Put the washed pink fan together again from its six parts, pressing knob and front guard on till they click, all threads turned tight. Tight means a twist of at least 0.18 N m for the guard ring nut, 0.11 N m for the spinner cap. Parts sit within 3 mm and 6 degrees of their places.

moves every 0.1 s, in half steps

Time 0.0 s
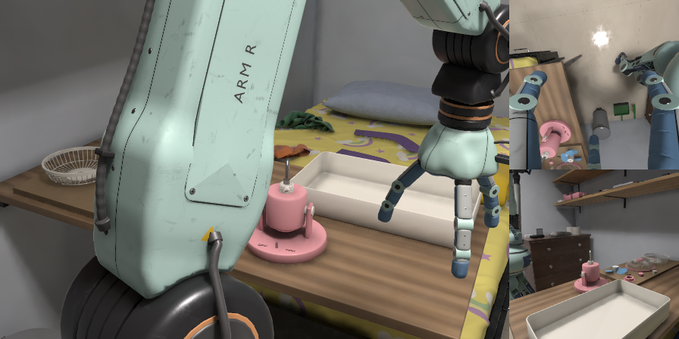C524 R564586402499600500408499461142t500418647i571541647m429541647e504476359

hold
Rt500498499i502501499m498501499
Rt500490495i509505495m491505495
Rt500481488i517510489m483510489
Rt500477483i521512484m479512484
Rt500483485i517510486m483510486
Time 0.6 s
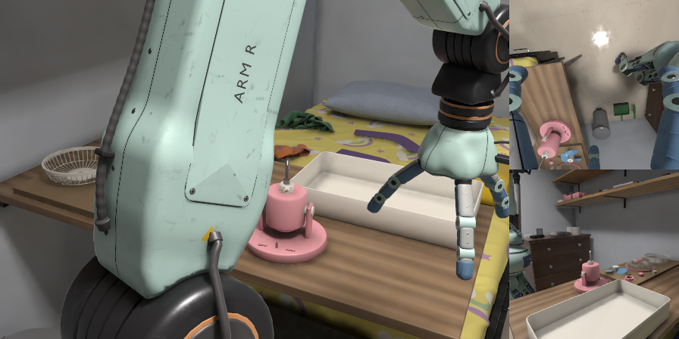C524 R564586402499600500408499461142t500397633i589551635m411551635e504476359

Rt500491491
hold
hold
hold
B503501498
B509502493
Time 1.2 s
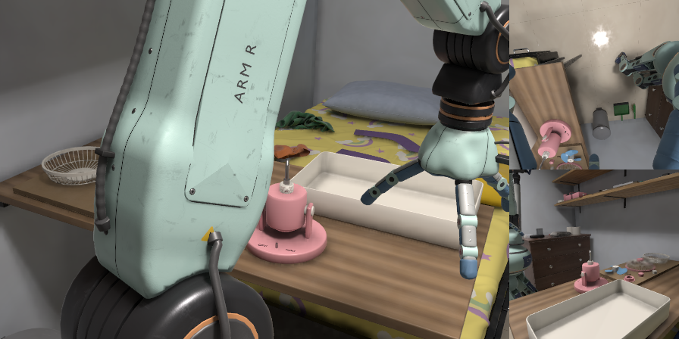C524 R564586402499600500408499461142t500392627i595555629m405555629e504476359

B519505486
B529507479
B538509473
B546511467
B551512463
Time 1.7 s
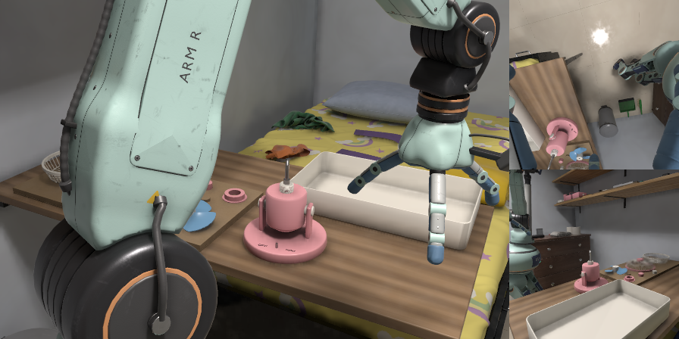C524 R559586410499600500405499470142t500392627i595555629m405555629e496476371

B557513459
B562514455
B565515452
B566515452
B566515452
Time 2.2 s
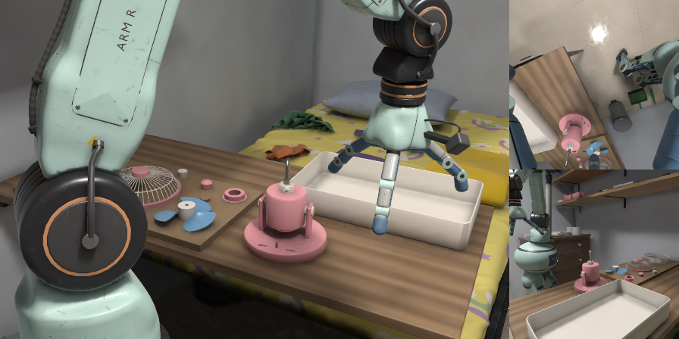C524 R551586425499600500401499487142t500392627i595555629m405555629e483476397

B567515452
B564514454
B560513456
B553512461
B547511465
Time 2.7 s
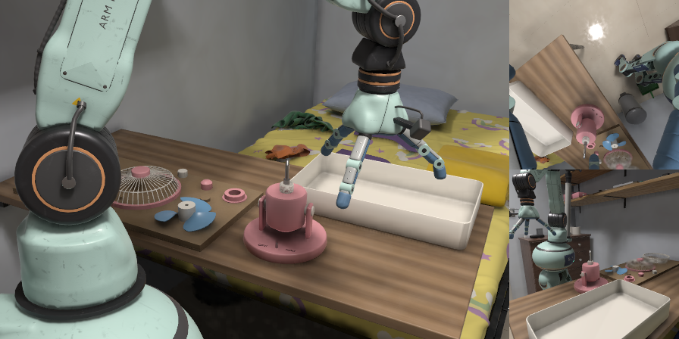C524 R547586440499600500400499503142t500392627i595555629m405555629e475476425

B539509471
B531508477
B522506484
B513503491
hold
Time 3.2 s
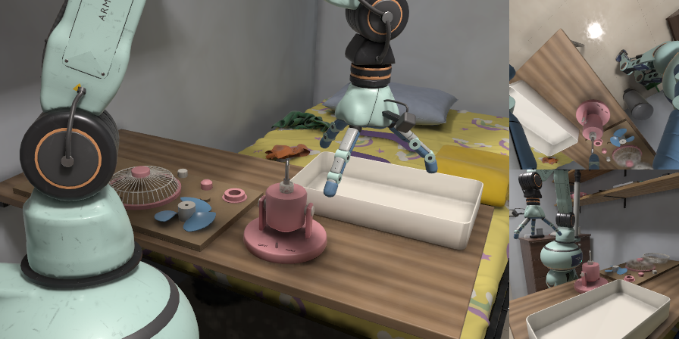C524 R546586447499600500400499510142t500392627i595555629m405555629e473476438

hold
hold
hold
hold
hold
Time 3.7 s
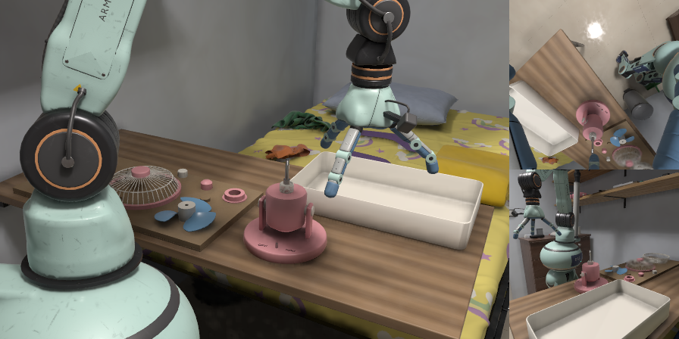C524 R546586447499600500400499510142t500392627i595555629m405555629e473476438

hold
R492492512500504500500t500504504i497498503m503498503
R480484528500506500500t500513510i489493508m511493508
R466484549500510500500t500512510
R456488565501514502500t500512510i490495507m510495507
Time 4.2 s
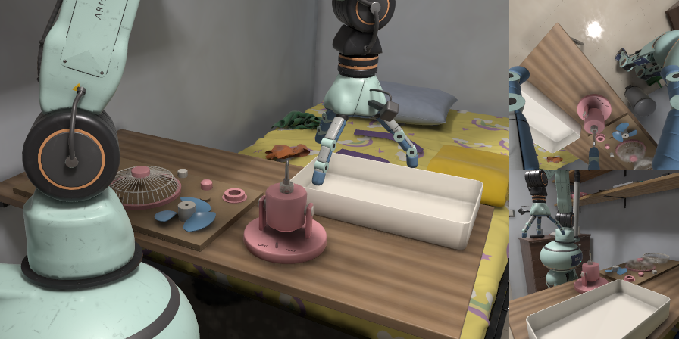C524 R540583454499600500401499516142t500403637i586549636m414549636e469474439

R448494577501516502500t500510508i491495507m509495507
R445502586501518502500t500511507i489494508m511494508
R443510587501520502500t500512506i489494508m511494508
R442514588501520502500t500510503i489494505m511494505
R442518588503518503500t500507501i489494503m511494503
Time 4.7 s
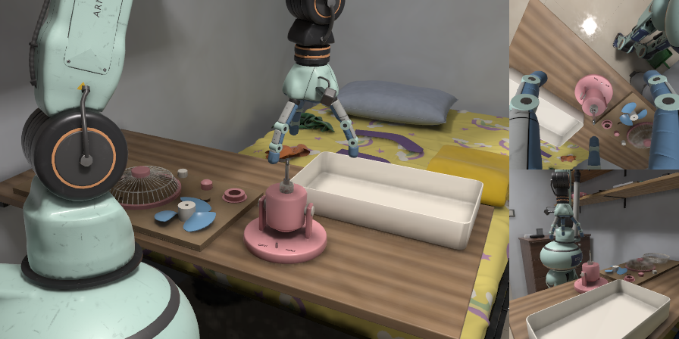C524 R525585477499600500406499533142t500420646i571541646m429541646e462473443

R442522586503518503500t500504500i491494501m509494501
R442524586503518503500t500502500i489493500m511493500
R443526587501520502500t500503500i490494500m510494500
R443526587503520500500t500510500i489494500m511494500
R443528587504518502500t500510500i489494500m511494500
